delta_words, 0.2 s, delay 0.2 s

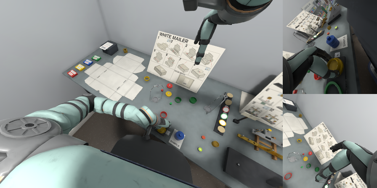R 157 168 254, 0 100 -1, 31 1 95, 81, tips 13 -10 103, 18 89 104, 3 90 105. L 99 567 133, 0 100 0, -100 0 -8, 36, tips 14 -14 105, 18 -63 105, 4 -63 105. Base. Head 17 52. Camera 595, -3 84 54, 100 3 0

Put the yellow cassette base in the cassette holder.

R right 0 L down 1 near 1 close 15t499485497i499510498m500504499 B500500500
